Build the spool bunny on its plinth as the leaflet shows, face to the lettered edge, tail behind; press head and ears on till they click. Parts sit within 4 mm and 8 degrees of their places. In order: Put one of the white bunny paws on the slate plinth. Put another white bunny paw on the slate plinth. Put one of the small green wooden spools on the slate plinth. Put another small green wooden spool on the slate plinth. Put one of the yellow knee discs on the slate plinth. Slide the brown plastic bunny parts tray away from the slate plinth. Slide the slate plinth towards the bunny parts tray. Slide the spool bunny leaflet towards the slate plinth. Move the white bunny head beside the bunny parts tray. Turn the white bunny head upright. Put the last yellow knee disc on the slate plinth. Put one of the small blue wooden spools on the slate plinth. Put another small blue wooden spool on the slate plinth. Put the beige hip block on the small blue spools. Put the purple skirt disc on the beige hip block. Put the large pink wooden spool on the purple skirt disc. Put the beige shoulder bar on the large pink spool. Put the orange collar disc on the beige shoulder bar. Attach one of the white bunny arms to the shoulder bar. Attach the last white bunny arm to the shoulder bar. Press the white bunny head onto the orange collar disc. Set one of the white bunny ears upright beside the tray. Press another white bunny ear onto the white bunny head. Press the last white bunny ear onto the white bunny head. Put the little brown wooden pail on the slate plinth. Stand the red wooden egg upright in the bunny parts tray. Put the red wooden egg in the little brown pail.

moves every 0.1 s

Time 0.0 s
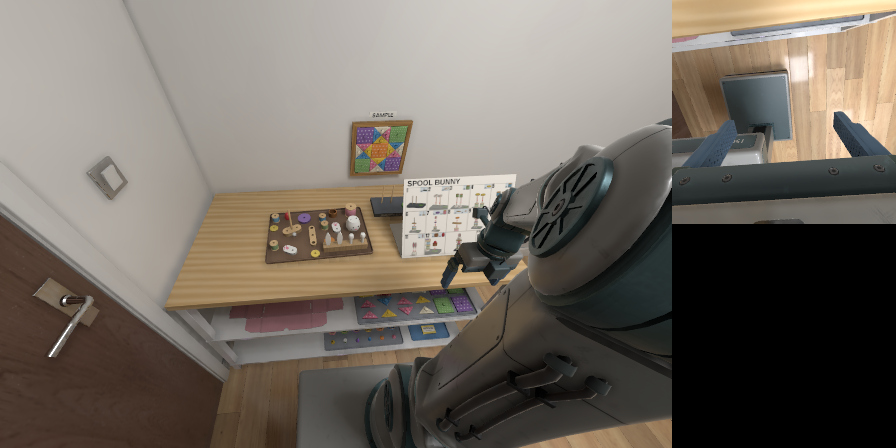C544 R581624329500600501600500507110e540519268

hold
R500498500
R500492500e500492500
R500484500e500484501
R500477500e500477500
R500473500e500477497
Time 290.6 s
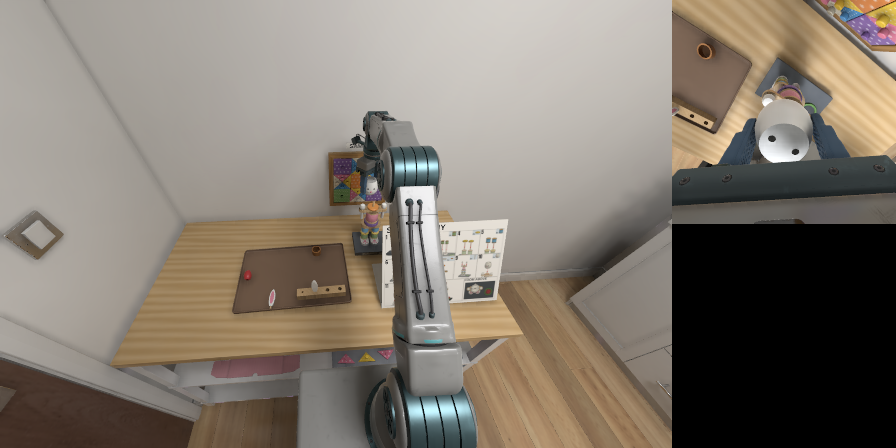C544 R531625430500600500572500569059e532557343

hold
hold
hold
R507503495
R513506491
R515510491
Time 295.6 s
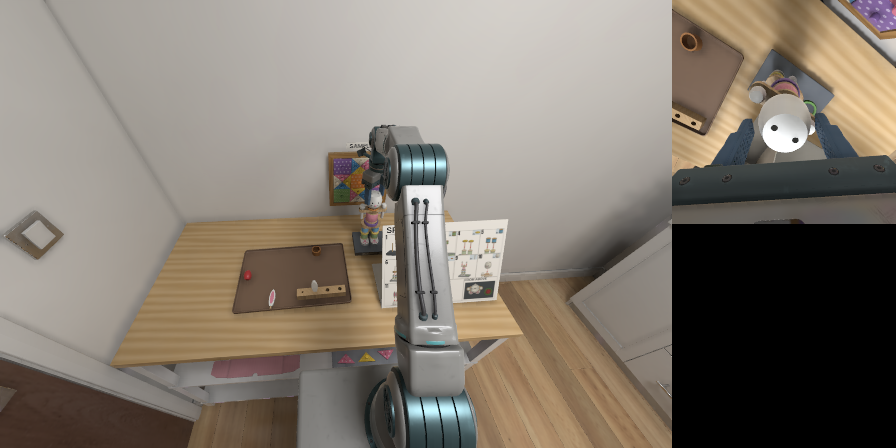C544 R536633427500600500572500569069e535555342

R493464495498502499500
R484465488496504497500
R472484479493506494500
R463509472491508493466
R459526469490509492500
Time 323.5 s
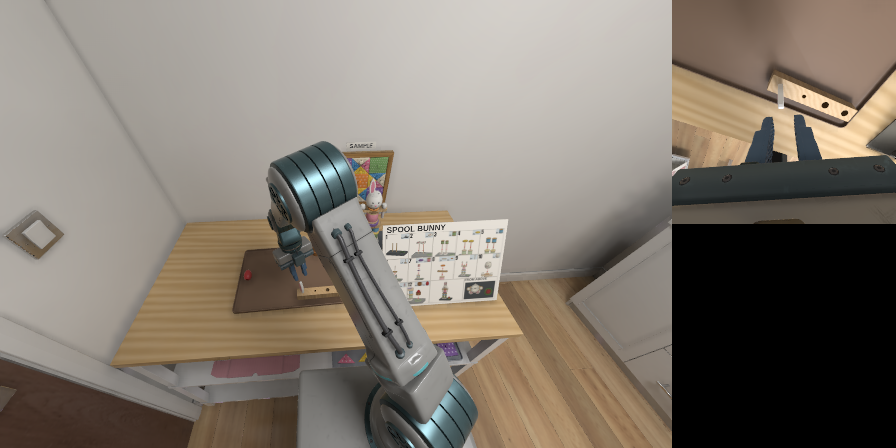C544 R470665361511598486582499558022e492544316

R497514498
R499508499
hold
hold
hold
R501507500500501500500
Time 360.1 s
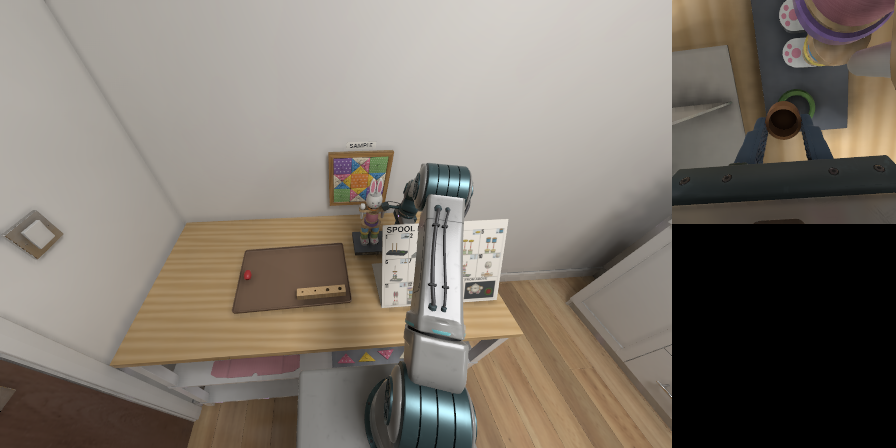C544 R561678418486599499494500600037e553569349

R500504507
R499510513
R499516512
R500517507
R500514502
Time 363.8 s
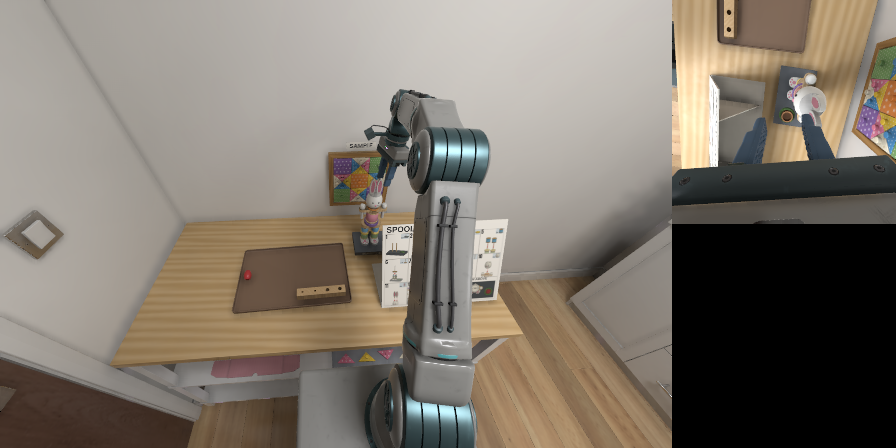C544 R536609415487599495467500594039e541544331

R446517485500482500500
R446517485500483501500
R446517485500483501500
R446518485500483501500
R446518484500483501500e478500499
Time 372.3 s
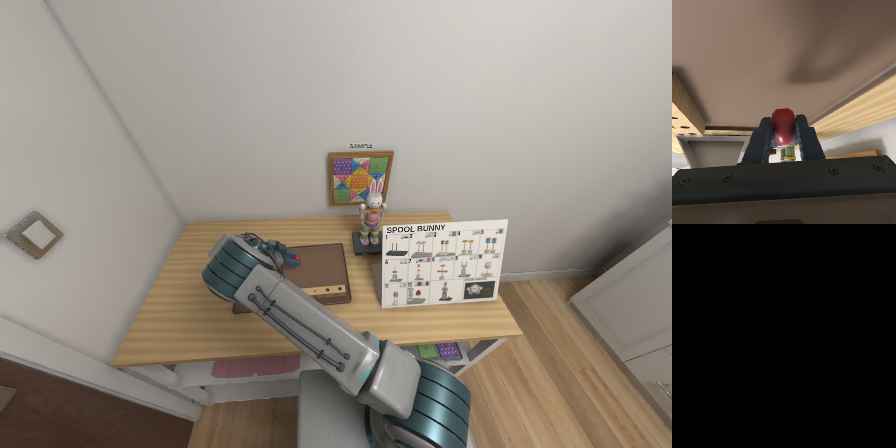C544 R463684393565570530457500590027e456589313

R523497501505516488500
R523498501504516487500
R522498501503515487500
R521500500503515487500
R519502500502513489500
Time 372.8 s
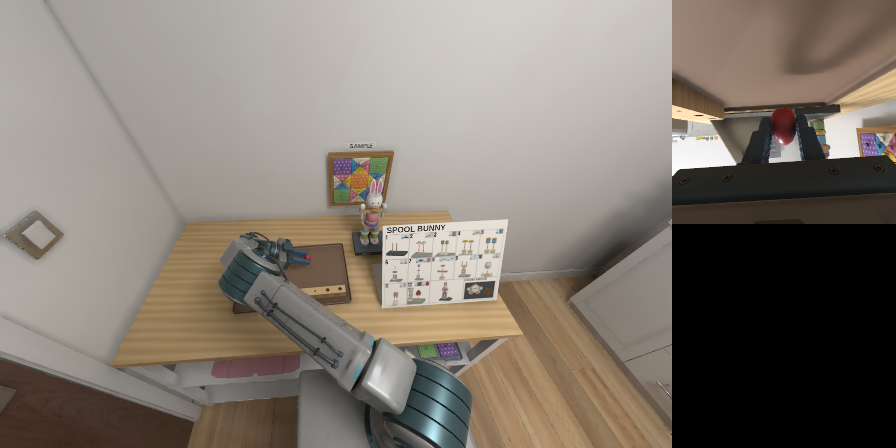C544 R474683393584552514483500599027e457604320

R514508500501510492500
R509511500500506495500
R505511499500503497500
R502507500
hold
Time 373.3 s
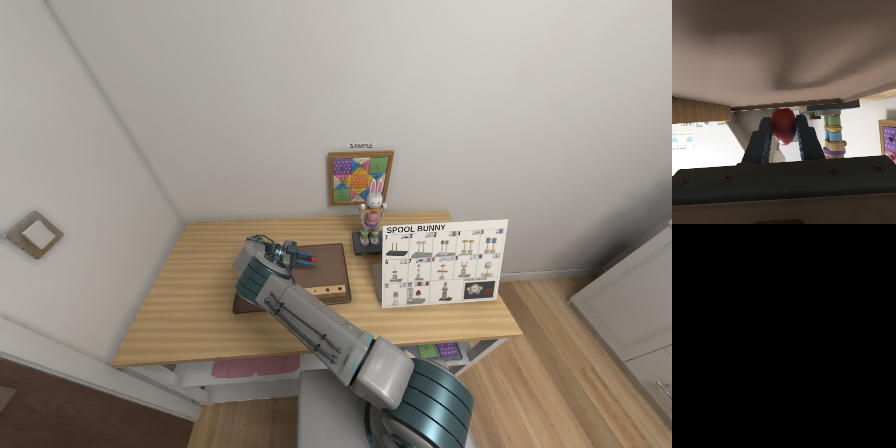C544 R478687393590544505494500600027e459614324

hold
hold
R501504500
R501508500
R501511500
R500510500
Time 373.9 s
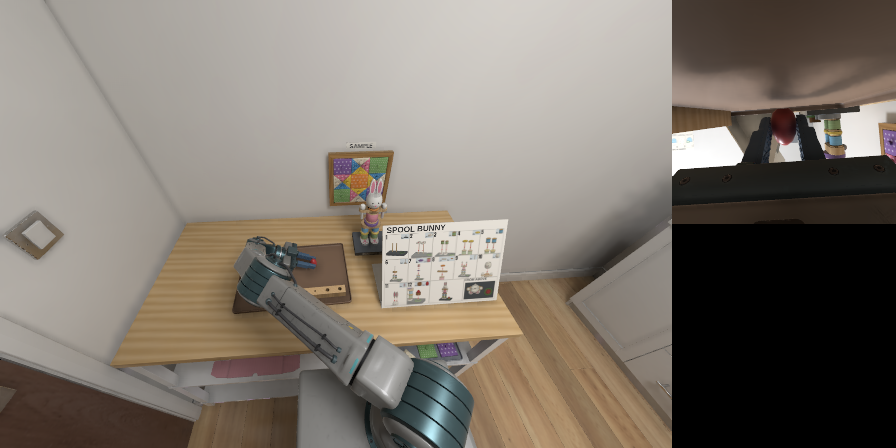C544 R479690393590544506494500600027e460616325

R500508500
R500505500
hold
hold
R501502500500501500515
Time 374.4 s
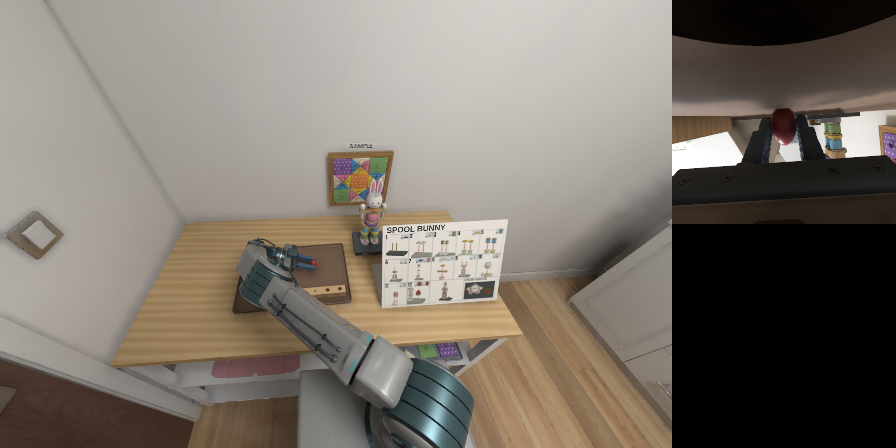C544 R478692393590544506494500600027e460618325

hold
hold
R500499500
hold
hold
R500500500
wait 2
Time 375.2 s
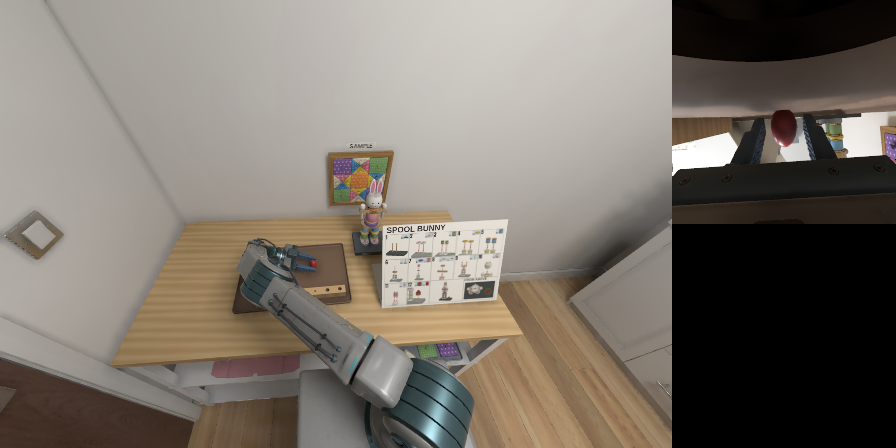C544 R478692393590544505494500600042e460619325

R500494500
R500486500
R500478500
R500475500500500501500
R500479501500499507500
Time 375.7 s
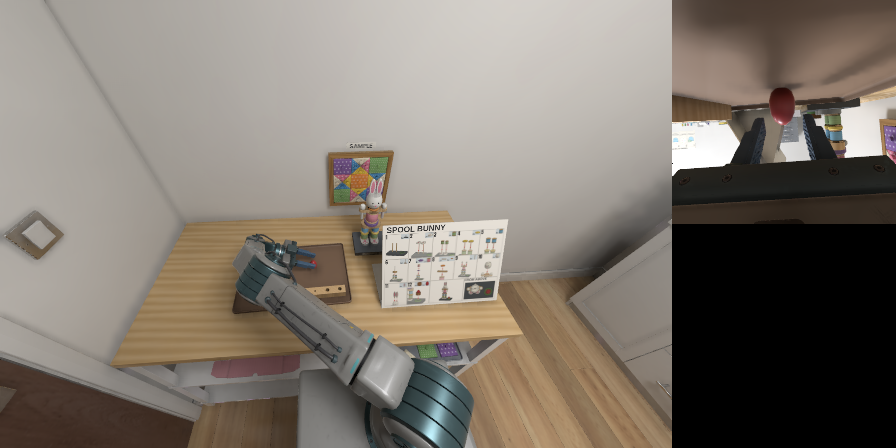C544 R479685393590544505494500600042e459612324

R500486501499499513500e499462494
R501493500499499517500e503458495
R500498500499498519500
R500500500498498520500
R500501500498499520500
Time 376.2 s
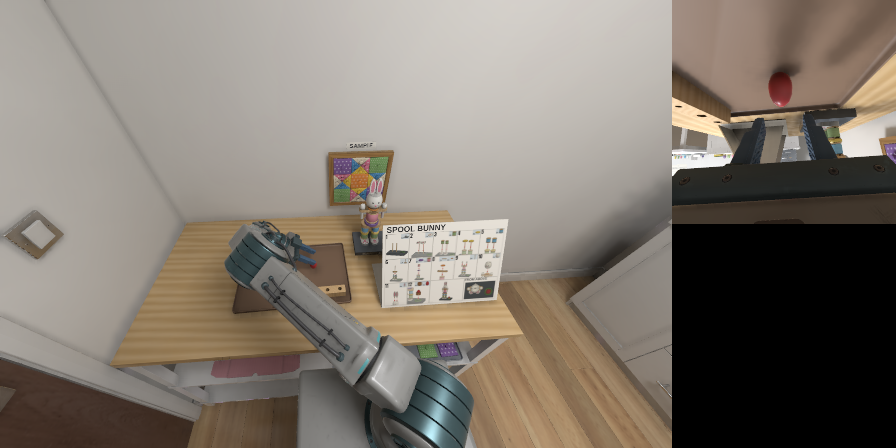C544 R479681393574567506491500600042e462592323

R500501500498499520500
R499501501498499520500
R498501500498498520500
R499502500498498520500
R499501500498499520500
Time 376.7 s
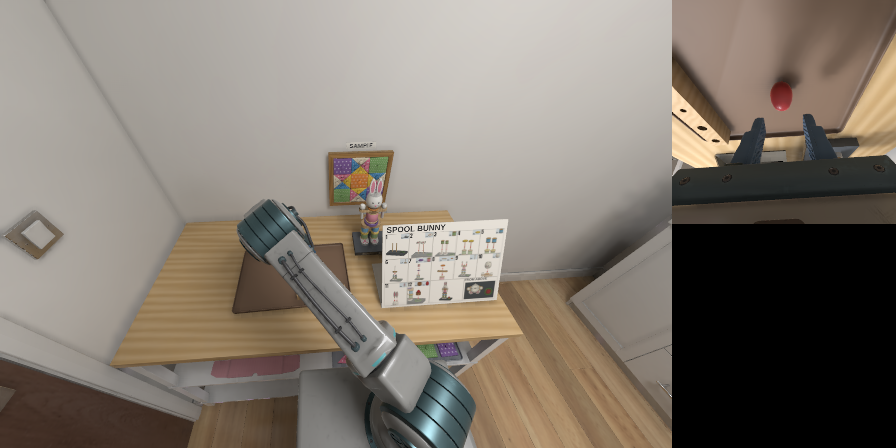C544 R478682394547588505488500599042e472575326

R499501500497499520500
R498501500497499520500
R498501499497498520500
R498500499497499520500
R499499500497499520500e538485515
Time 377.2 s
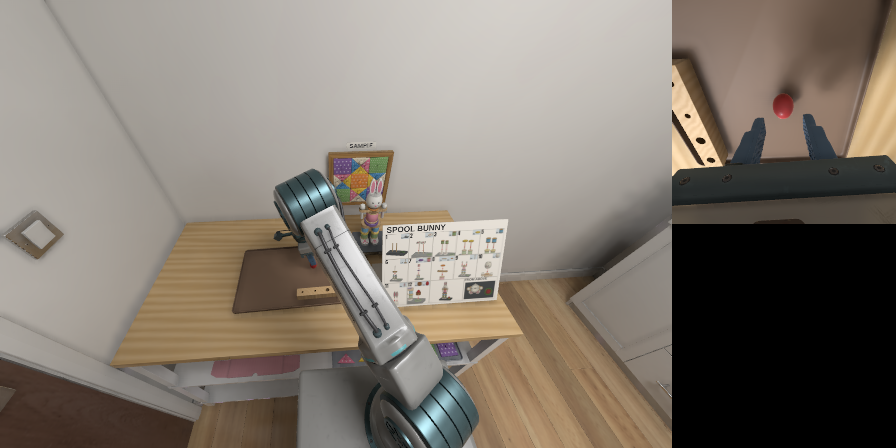C544 R477682394518598502486500599042e489564333

R499499500497499519500
R498499500498499517500
R498500499498499513500
R499499500499499509500
R499499499499499506500
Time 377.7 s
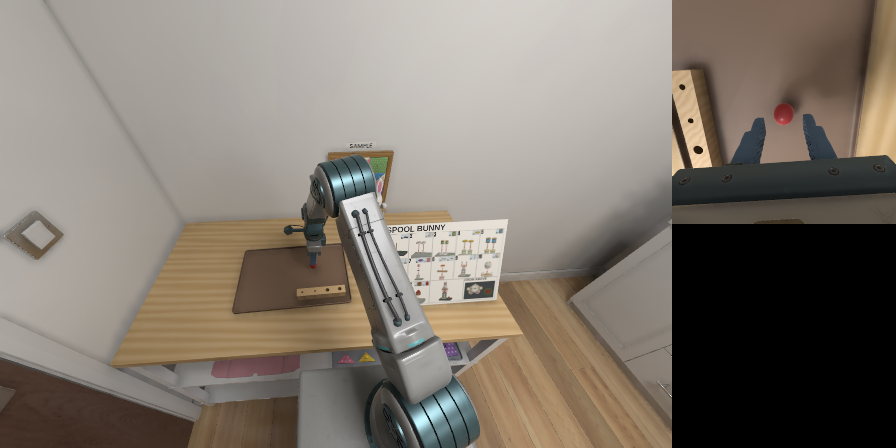C544 R477682394489599498484500599042e504560339

hold
hold
hold
hold
hold
R501506500
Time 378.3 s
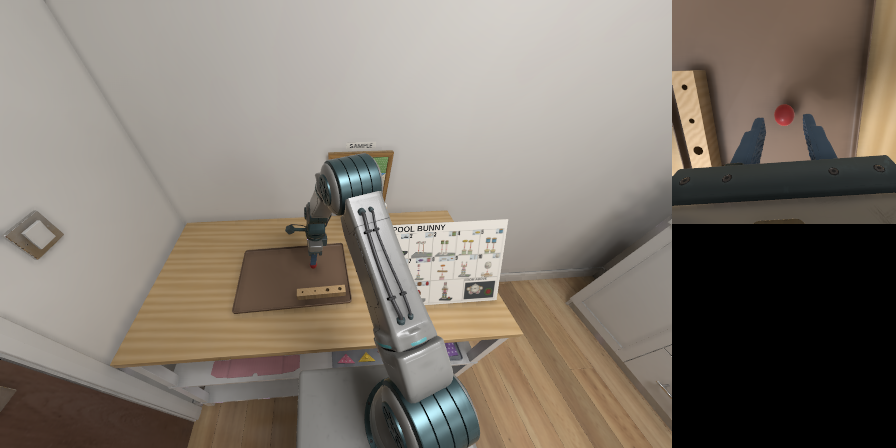C544 R477682393487599498484500599042e506560340

R502512500
R502517500
R501517500
R501516500
R501512500
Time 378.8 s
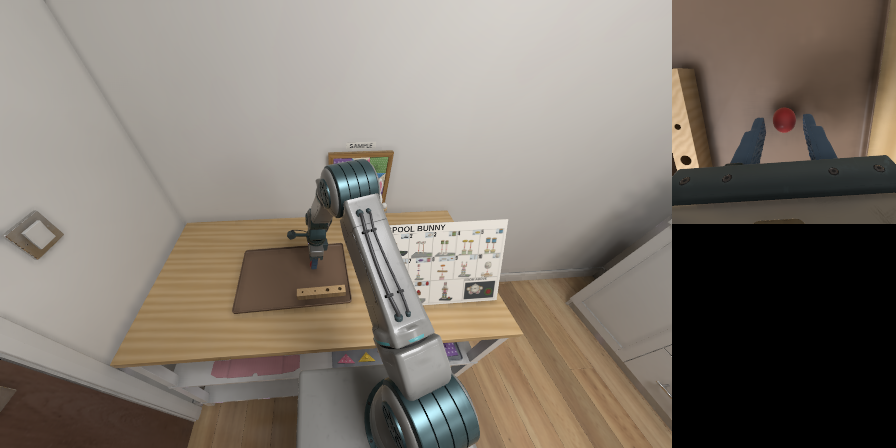C544 R477689394487599498483500599042e506565343

hold
R500502500
R500500500
R500500500500500501496
hold
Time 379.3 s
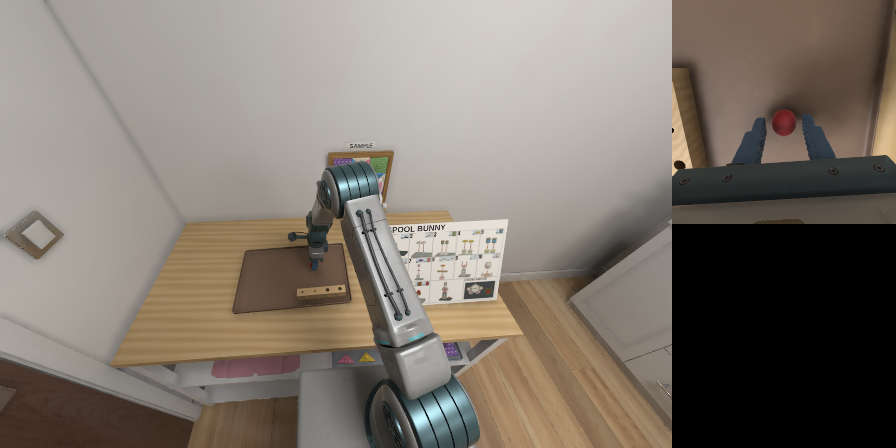C544 R477691394486599498483500599038e506566344

R501499500500500500496
R500500500500500500496
R500500500500500500496
R500500500500500500496
R500500500500500500496
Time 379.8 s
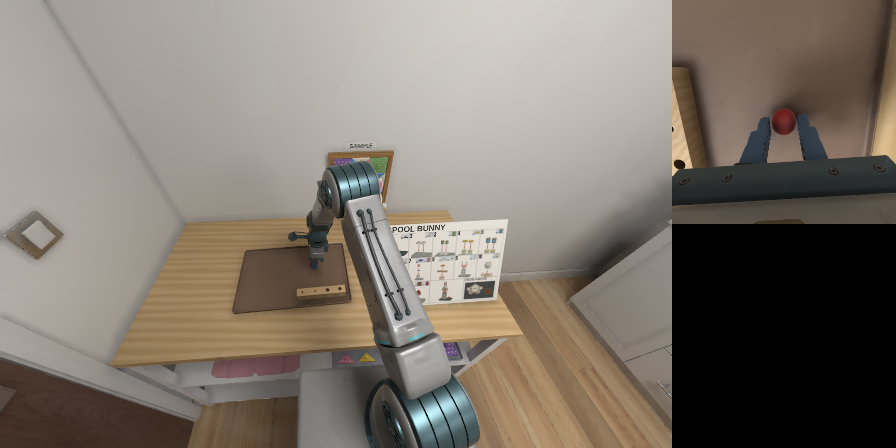C544 R477691394486599498483500599028e507566344

R500500500500500500496
R500500500500500500496
hold
R500500500500500500496
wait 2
R500494500
R500486500
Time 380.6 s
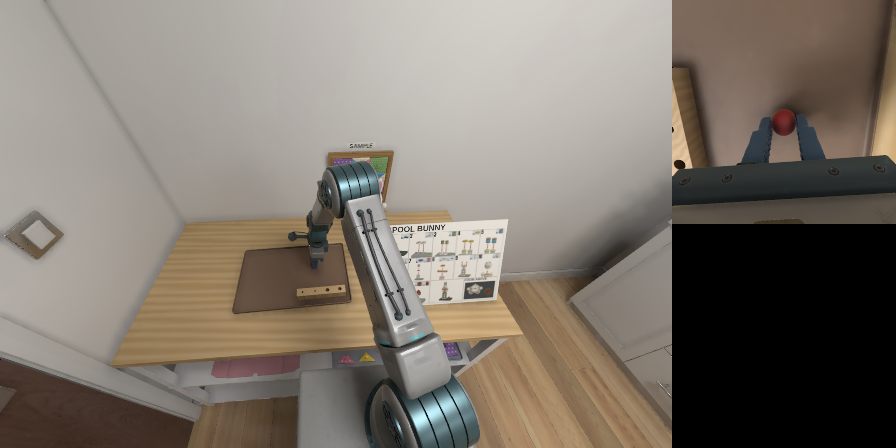C544 R477691394486599498483500599027e507565344

R500474500
R500465500
R500453501
R501446501e503470477
R503442501
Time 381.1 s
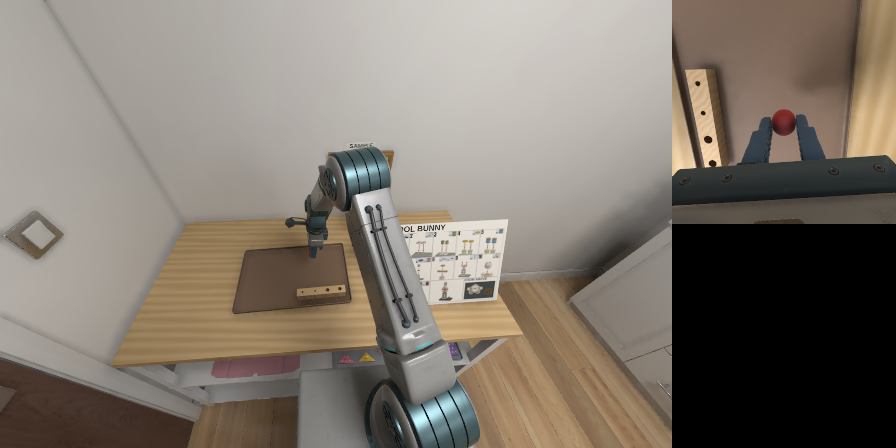C544 R477671394486599498484500599027e509554336

R506443502499501500500
R516446505
R525449509500502500500
R535456511500503500500
R542464513500503500500
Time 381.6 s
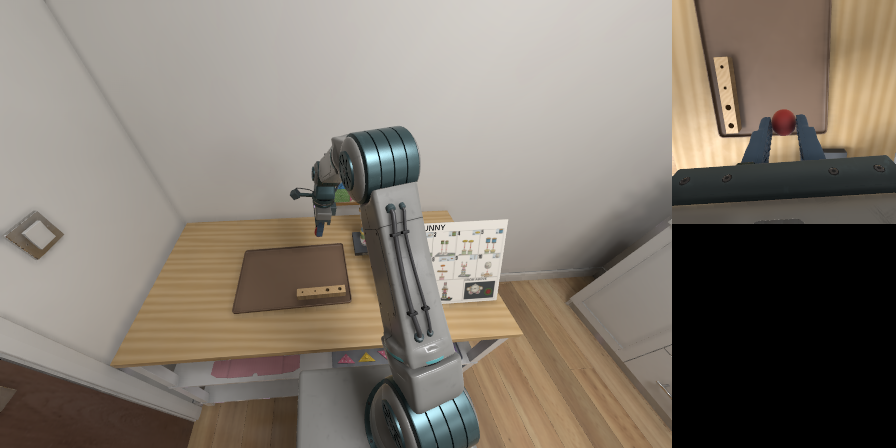C544 R487645396486599498486500599027e516542326

R549473515499503500500
R552478516500504500500
R554481516500504500500
R554482516500504500500e518500502
R554483516500504500500
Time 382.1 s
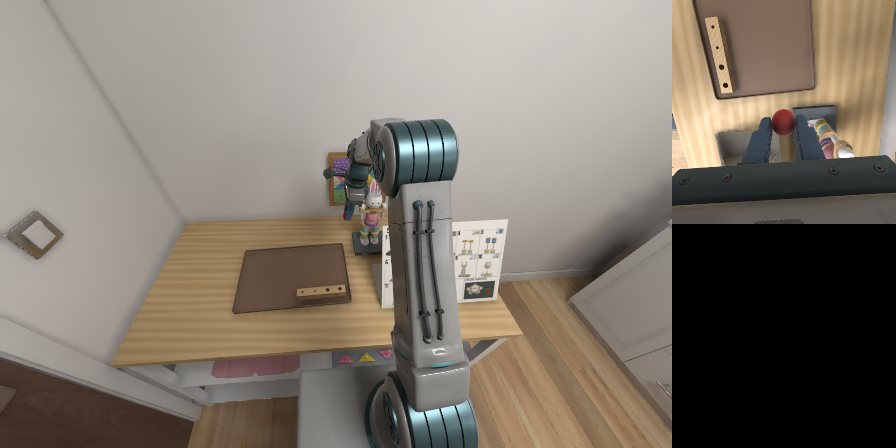C544 R513633404486599499493500600027e527539326

R553483516500504500500
R553482515500504499500
R554482516500504499500
R553483516500503500500
R554485516500504500500
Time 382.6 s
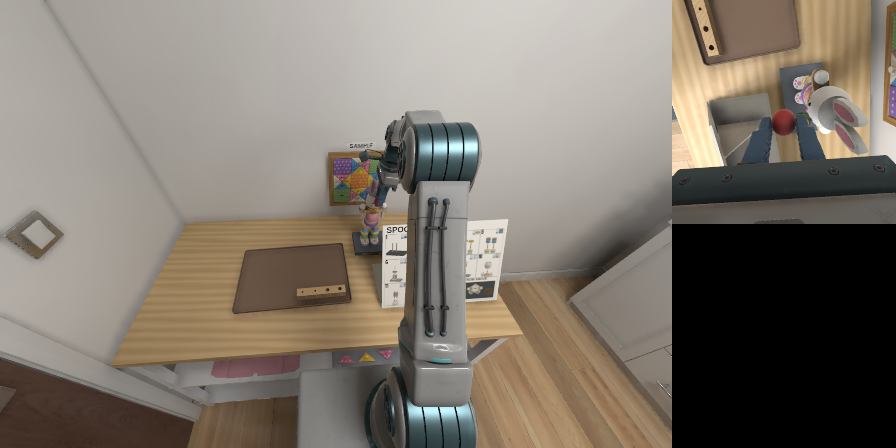C544 R539624412486599500499500600027e537542329

R554496515500504500500
R550510515500504500500
R537531511
R523546507
R510556502500501500500e504518515
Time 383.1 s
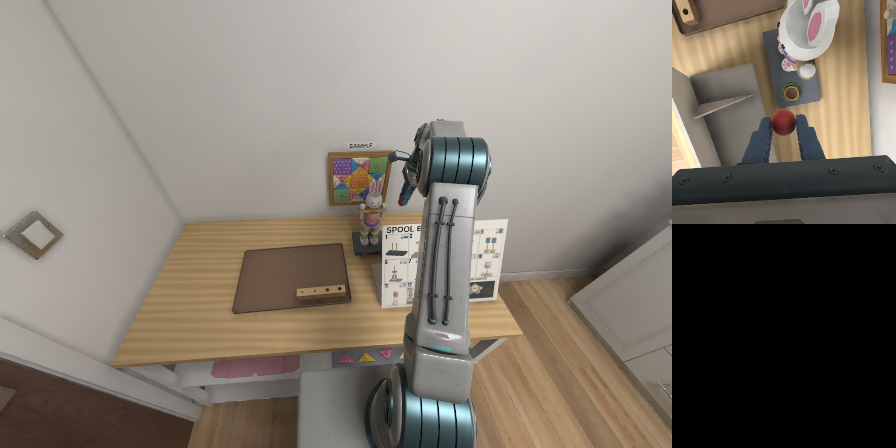C544 R560633418486599500504500600027e547550337

R503558500e501518515
R500558499e500519515
R499558499
R500555499
R500550500
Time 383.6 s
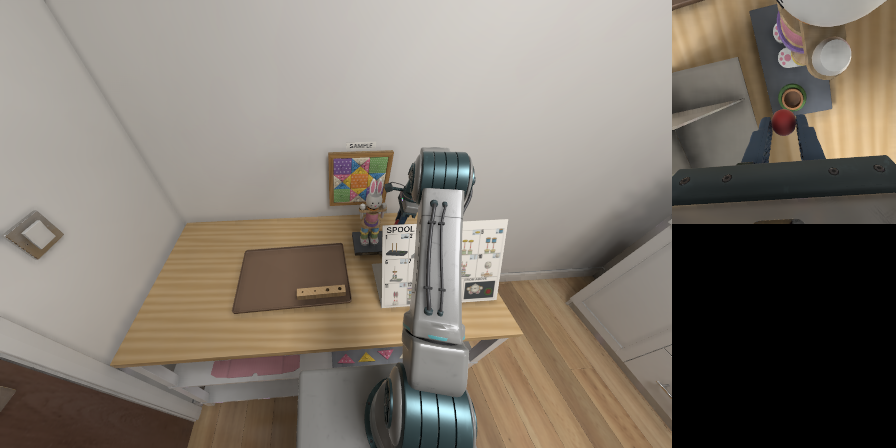C544 R561659418486599500505501600027e548561345

R500537499
R499525499
R500513499
R500508500
hold
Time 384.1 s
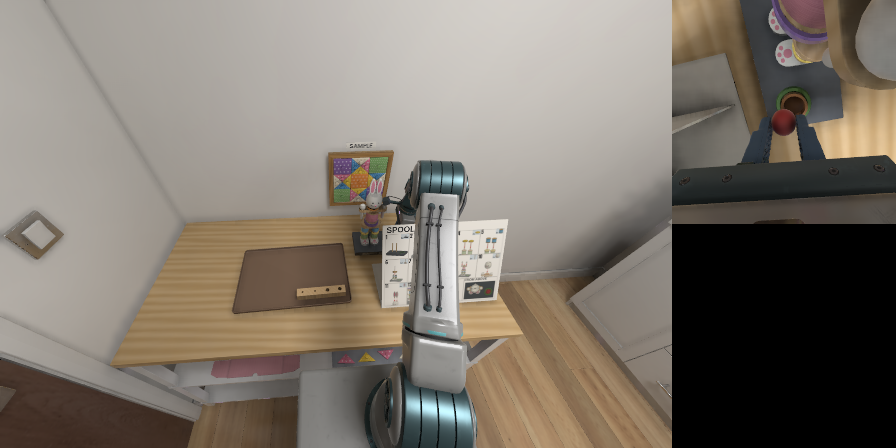C544 R561674418486599500505500600027e550567349

hold
hold
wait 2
R498505506
R496510512
R496516511
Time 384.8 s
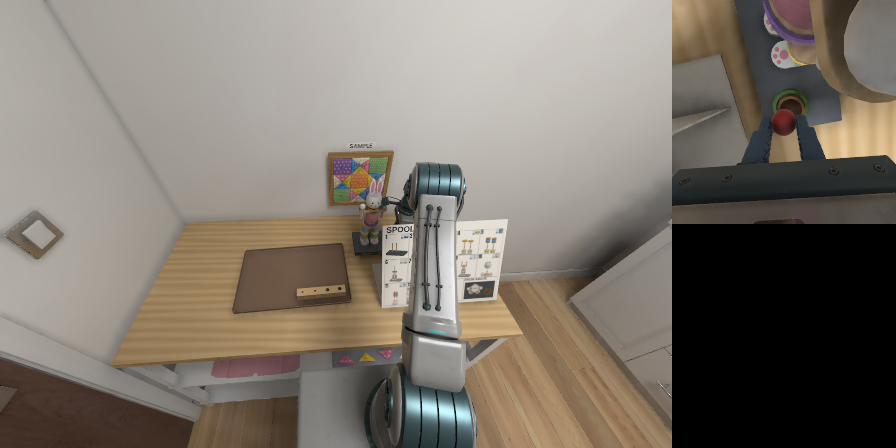C544 R560676421486599500505501600027e550570350

R498517505
R499514501
R499511500
R500508500
R500507500
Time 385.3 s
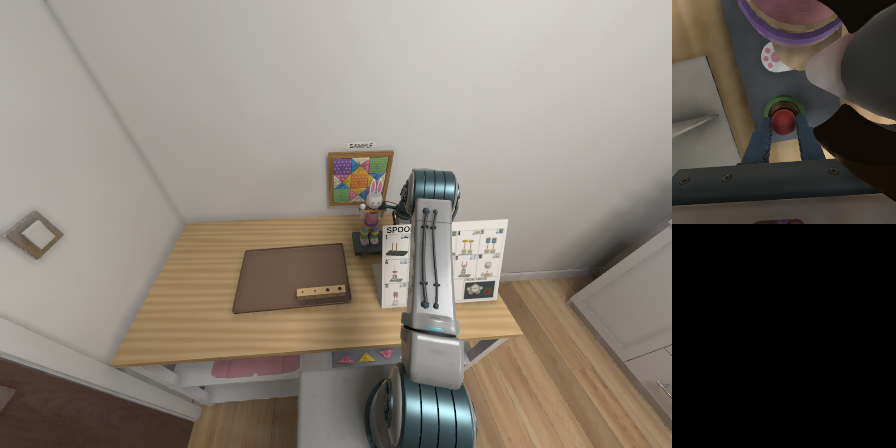C544 R560682422486599500505500600027e550575353

R500505500
hold
hold
hold
R500500500500500500510
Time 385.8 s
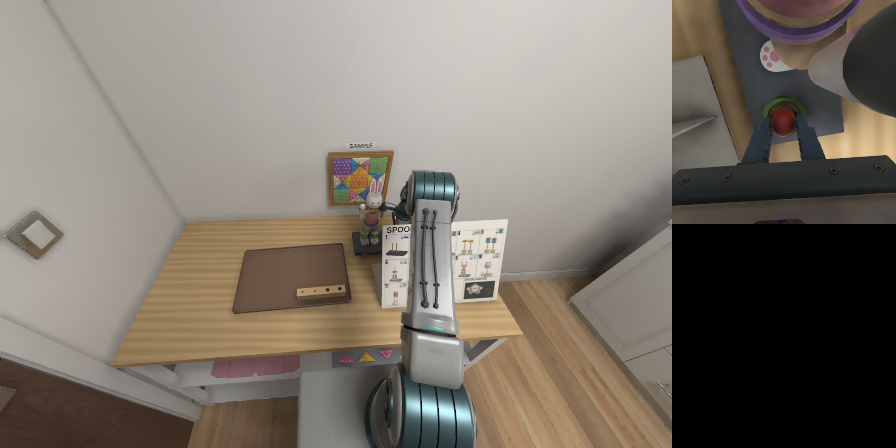C544 R560684422486599500505500600027e550576353

hold
hold
hold
hold
hold
R500495500
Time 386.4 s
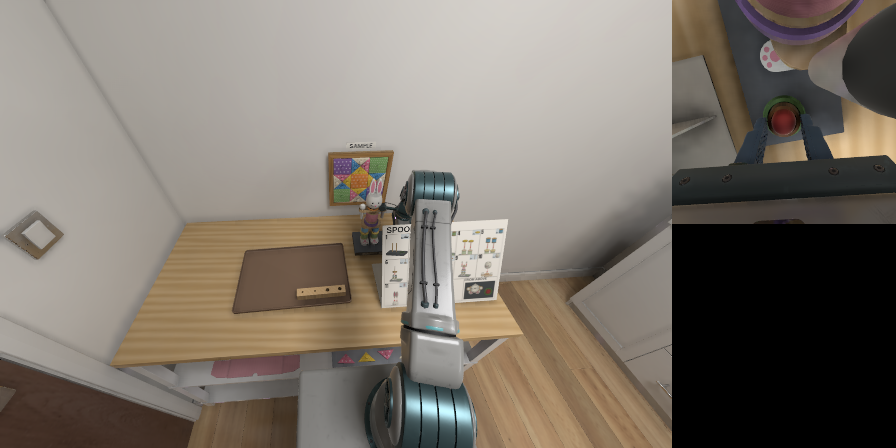C544 R560684422486599500505500600037e550576353

R500490500
R500484500
R501480499
R506471499
R512464497
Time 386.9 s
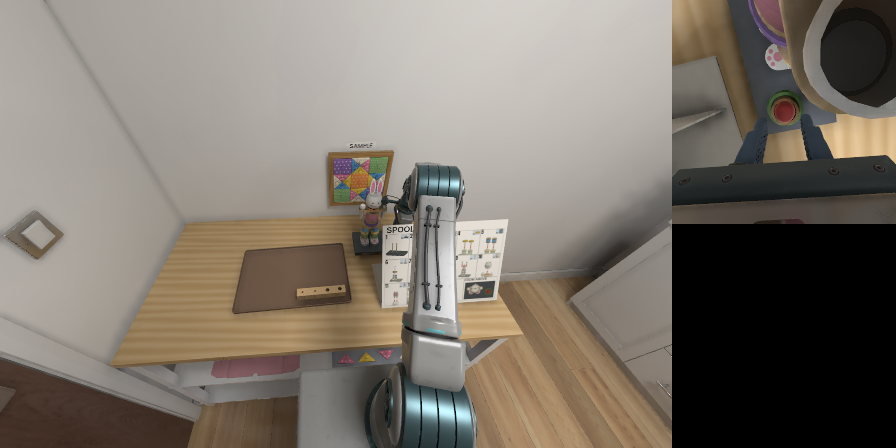C544 R561673422486599501505500600037e550570350

R522458496e504479487
R528457494
R529458494
R526462494
R520471496
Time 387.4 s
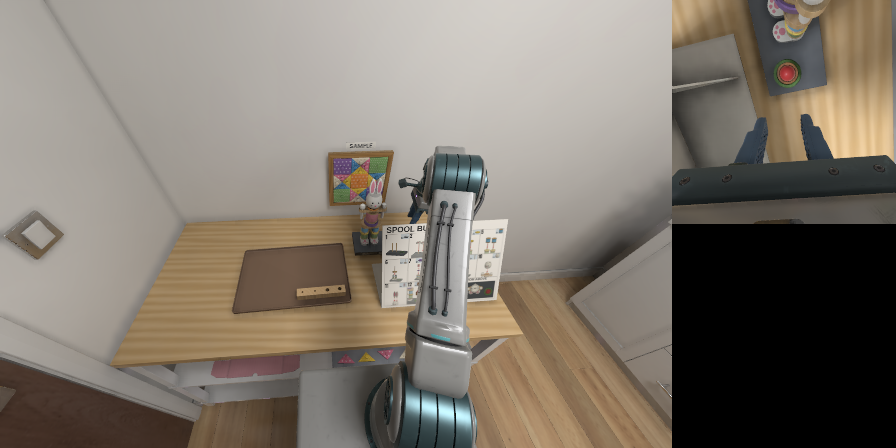C544 R574653419486599501505500600037e554561344

R514481497
R508490498
R505494499
hold
hold
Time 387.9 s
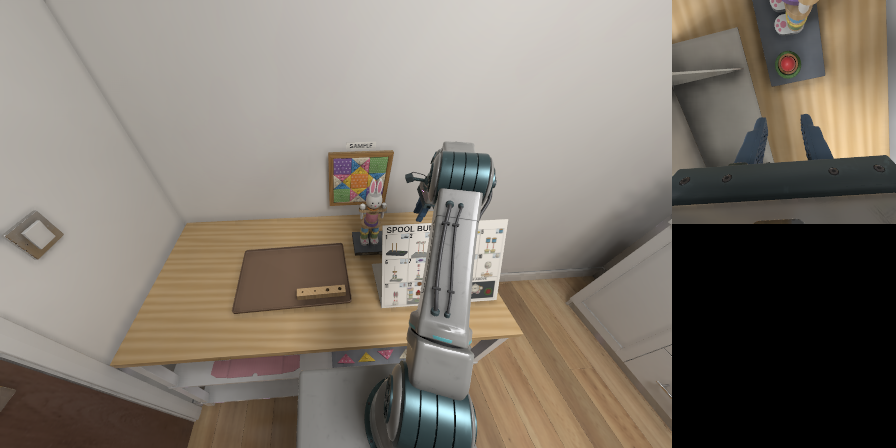C544 R577649418486599500505500600037e556559342

hold
hold
hold
hold
hold
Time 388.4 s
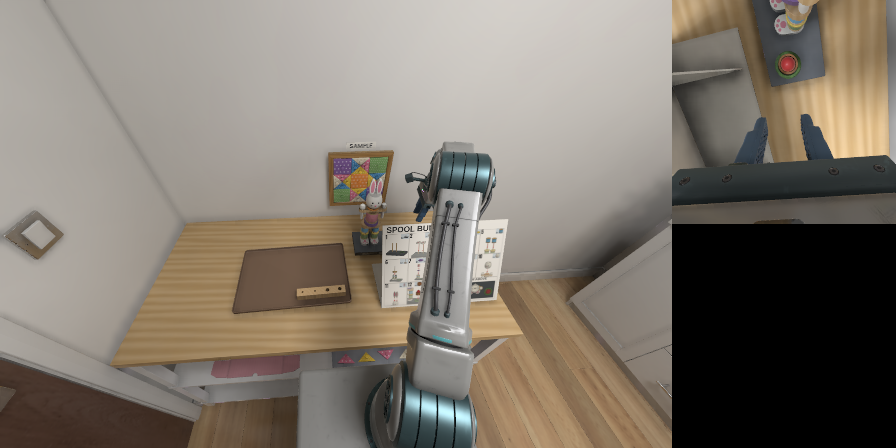C544 R577649418486599500505500600037e556559342

hold
hold
hold
hold
hold
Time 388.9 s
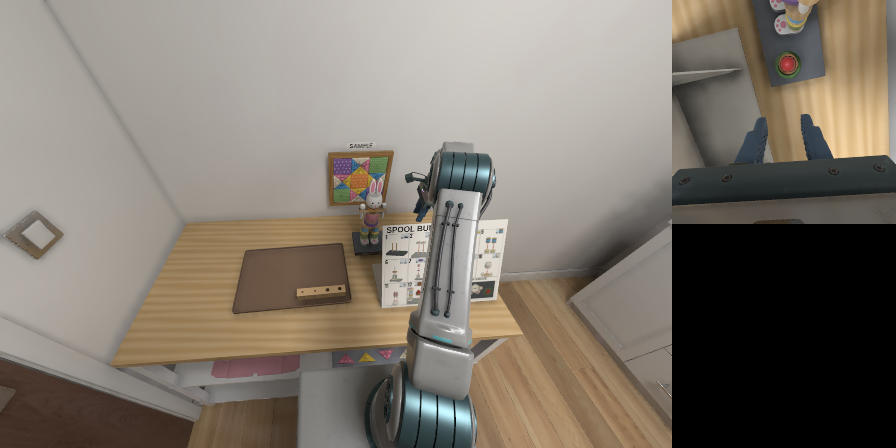C544 R577649418486599500505500600037e556559342

done
